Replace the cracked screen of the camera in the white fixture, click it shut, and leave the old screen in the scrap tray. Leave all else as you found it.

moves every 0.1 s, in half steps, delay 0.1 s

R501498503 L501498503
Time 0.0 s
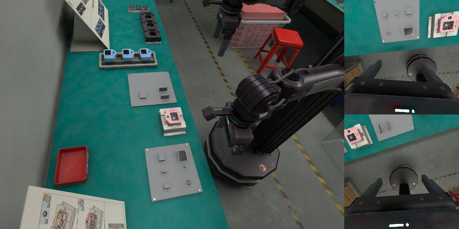C552 R558608419500600500499500600110e633575466 L553625320500600500499500600110e636576356

B502501500
B507503501
R502500501 L502498501 B515505501
B522507502
B529510502
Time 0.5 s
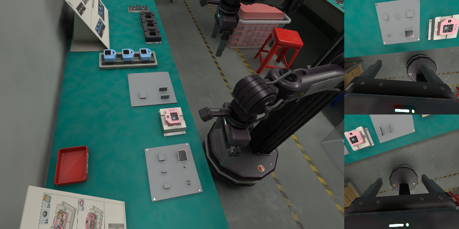C552 R555607417500600500498500600110e630575464 L550624318500600500498500600110e633576355

B535512502
B540513503
B543515504
B546516504
B548516504
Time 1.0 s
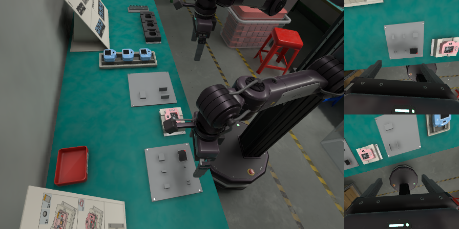C552 R532608408500600500497500600110e609575457 L529625309500600500497500600110e614576347

B549517504
B549517503
B548516503
B546515504
B542515504
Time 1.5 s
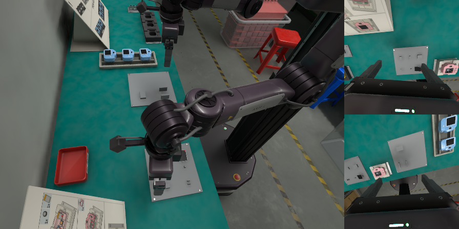C552 R503608395500600500496500600110e577575444 L501625296500600500496500600110e583576335

B538513503
B532511502
B526509502
B520507502
B513504501
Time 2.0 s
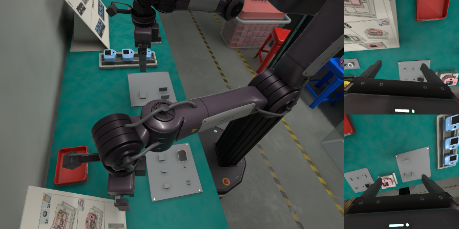C552 R487608388500600500495500600110e562575438 L486625289500600500495500600110e569576329

B506502500
hold
hold
hold
hold
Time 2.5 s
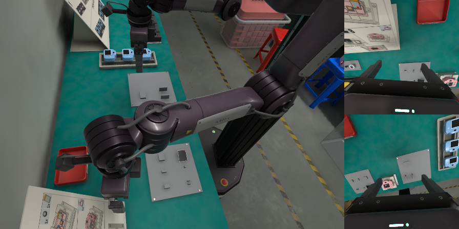C552 R486607387500600500495500600110e559575437 L485624288500600500495500600110e566576328

hold
R513502498503502503476 L509498510495504503460
R534504494508504509500 L523496520491506503460
R553506493509506516500 L537492534484510505460
R567510489512506521500 L547490541478514508500
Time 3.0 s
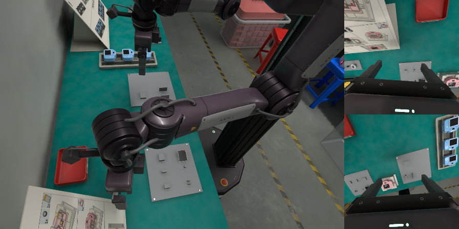C552 R490608386495600504497496600110e559576440 L487624290498600495498505600102e570577328

R577520484508506528500 L554492548476518509460
R578528480500504532500 L557494551474520508462
R570536481490500530500 L559496549472522508500
R556540483482496528500 L560498548472524508500
R543542485475492523500 L559502545475524506500
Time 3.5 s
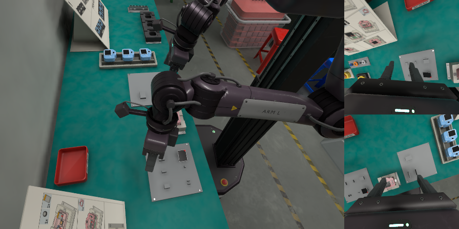C552 R510616381468595505502495600086e556574461 L502623304487595471515531594042e597573315

R533544484473490518500 L558504541477526505500
R528550478473486510500 L557508532482528504500
R526558473473480504500 L558514524484528505500
R520552471484482497500 L551516513489526503500
R511538472498486487500 L539516503492524499500
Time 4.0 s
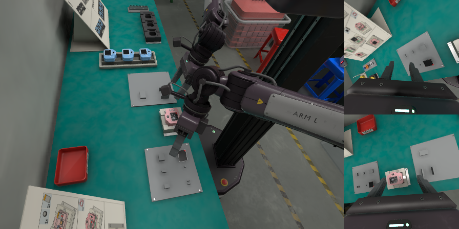C552 R518631375459589479489518598086e549568475 L519626313473587458536549579042e596550279

R506530475504490482500 L534516505496524501500
R505528479510492478500 L535520497498528499500
R501524477517492474500 L537528489500532494500
R501524477520492473500 L536532487501534490500e498460482
R503524478520492473500 L532532486504534489500
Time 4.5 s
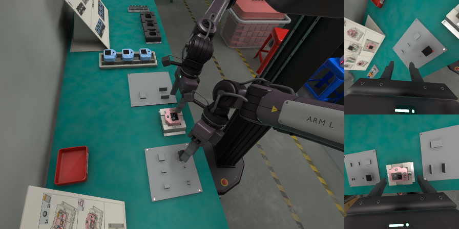C552 R519639367480597485483512598086e564576461 L528632311465587464557550565042e584534267

R502526482519494475500 L522528484507534485500
R500528487517496480500 L517524487508532482500
R500526494511498487500 L506520487511526479500
R501524498506498494500 L496514488513522475500
R502516501 L491510489513520473500
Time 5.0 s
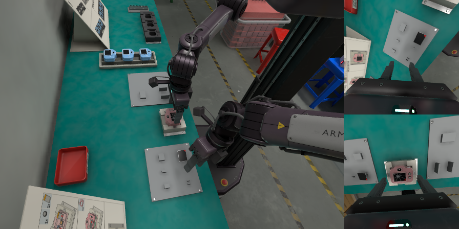C552 R519647363500600499480501598086e566577440 L532639306472594482581533548042e584525264

R501504503500500500500 L491508489514518471500
L494506492513520473500
L497506497513522475500
L504506501509522480500
L509506503507522485500
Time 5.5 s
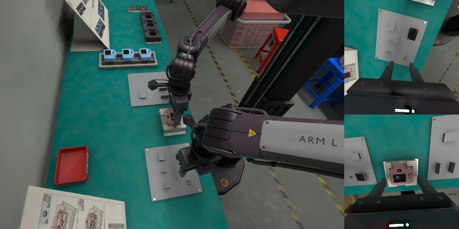C552 R519648363500600500479500598086e565576439 L530642304495600497594506533042e580527265

L513506504503518491500
L513504506501514496500
L509500505
hold
hold
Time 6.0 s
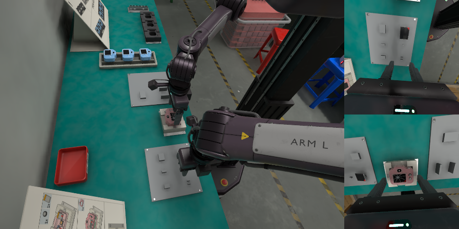C552 R519648363500600500479500598086e565576439 L532643304500600500598500521042e579529265

hold
hold
hold
L503498503
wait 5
R501506503
R501516503
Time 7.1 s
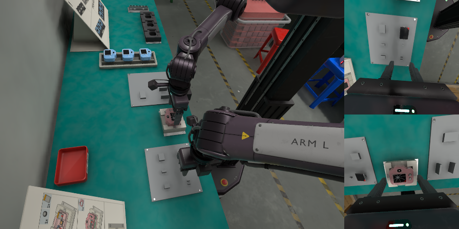C552 R519648363500600500479500598086e565576439 L533643305500600500598500521042e579529265

R499520502
R499518502500500500474
R502512501
hold
R503500503
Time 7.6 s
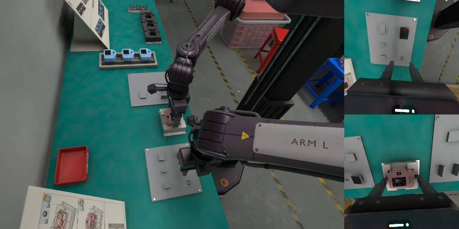C552 R519653363500600500479500598086e563576438 L533643305500600500598500521042e579529265

hold
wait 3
R503498503
R503496503
R503492503
R503488503
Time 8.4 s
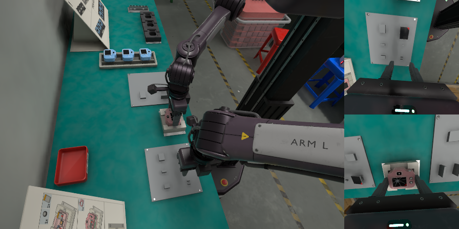C552 R519653363500600500479500598071e563576439 L532643304500600500598500521042e579529265

R501484503
R500480500
R500480500
R502484501
R502490501
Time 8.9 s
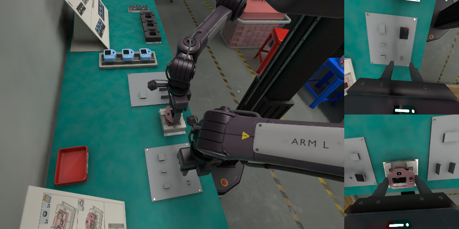C552 R519648363500600500479500598071e564576439 L533643305500600500598500521042e579529265

hold
R501498503
hold
R501498504 L501498504
R500488513 L498498518502500501500
R497480527 L494498536504500501500
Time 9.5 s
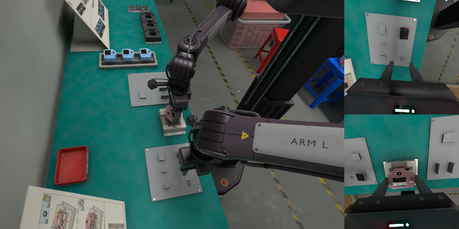C552 R519647363500600500479500598071e565576439 L532643305500600500598500521042e579529265

R491482552 L490498560508500503500
R487486578 L486498580509500503500
R483490595 L481498595512500502500
R480494605 L480498605514500503500
R479496607 L478498609513500504500
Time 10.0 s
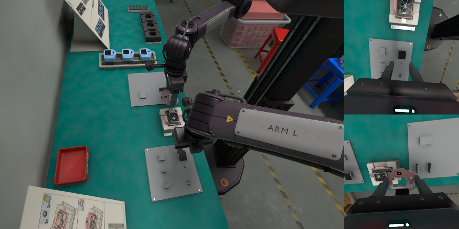C552 R515643382500600500479500598071e572578448 L528643325498600510598500521042e576537269

R480496603 L479498607514500503500
R483498589 L480498605514500503500e470548539
R486498573 L480500603513500504500
R491498552 L483508587511500504500
R496498532 L487514570510500501500
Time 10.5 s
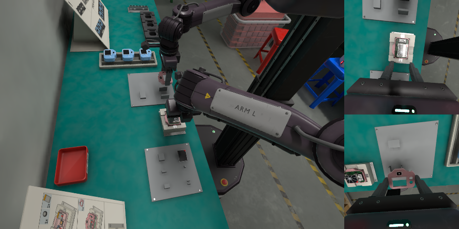C552 R509643408500600500479500598071e583577455 L521644356495597523598500521042e569554282

R499498516 L495518540
L499520516504500501500
R502500501
hold
L503500499
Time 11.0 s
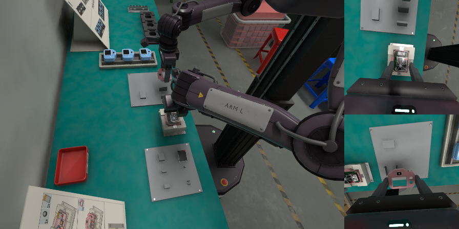C552 R509643410500600500479500598071e584577455 L520648362495596527598500521042e568557285

L502500501
hold
hold
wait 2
L502508501
L503518499497500501500
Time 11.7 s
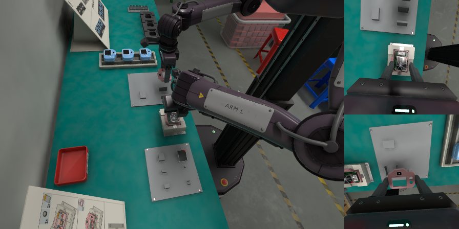C552 R509643409500600500479500598071e584577455 L520649362495596526598500521042e568557286

L504520501
L501518503500500500484
L501512503
L501504503
L501500503
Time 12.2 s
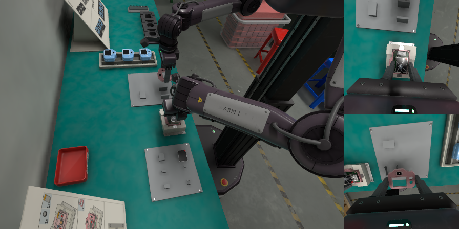C552 R509643410500600500479500598071e584577455 L520653362495596526598500521031e568558287

hold
hold
L502500501499500502495
hold
L502500501
hold
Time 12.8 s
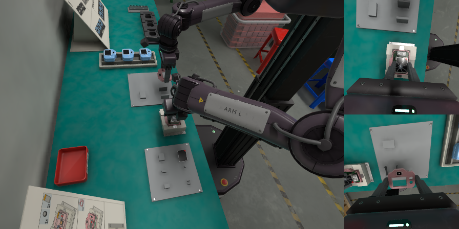C552 R509643410500600500479500598071e584577455 L520653362494596526598501521030e568558287

hold
hold
L502484501
L496468499500498500500
L479460489502490501500
L459458478503480503500
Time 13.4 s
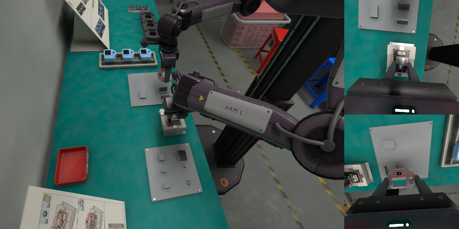C552 R509643410500600500479500598071e584577455 L520649362494596526598501522030e568557286

L443468468503472505500
L435482461503468505500
L429490459504466506500
L429494459504464506500
L429498459504464506500
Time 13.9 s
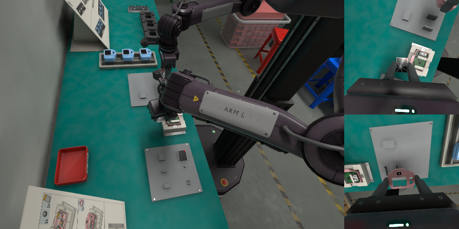C552 R509643409500600500479500598071e584577455 L504642352483595526588503547030e568554283

L429500459504466508500
L429500459504466508500
L431498460504464506500
L429498459504464506500
L430498458504466508500
